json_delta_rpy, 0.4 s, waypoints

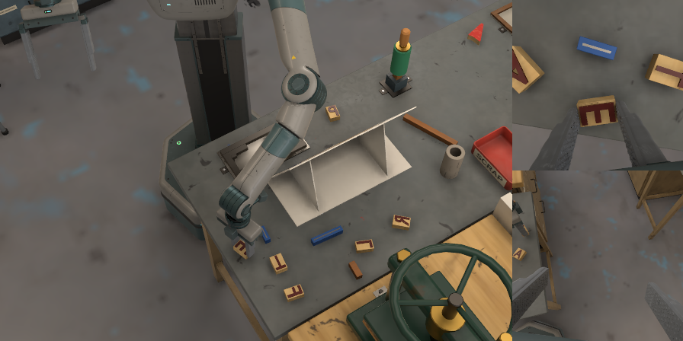R 489 -278 1400, 52 9 -85, 17 -98 0, 128. L 734 143 895, 0 0 -100, 65 76 0, 49. Base. Camera 1621 287 2682, -54 -5 -84, -2 100 -5

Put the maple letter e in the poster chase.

{"right": {"position": {"x": -0.3, "y": 0.7, "z": 0.3}, "rotation": {"roll": -0.1, "pitch": 0.0, "yaw": 0.0}}, "left": {"position": {"x": -40.0, "y": -0.8, "z": 50.0}, "rotation": {"roll": 0.1, "pitch": -0.2, "yaw": -12.5}, "grip": 0.30}, "base": {"forward": -0.1, "left": 0.2, "turn_left": 0.0}}
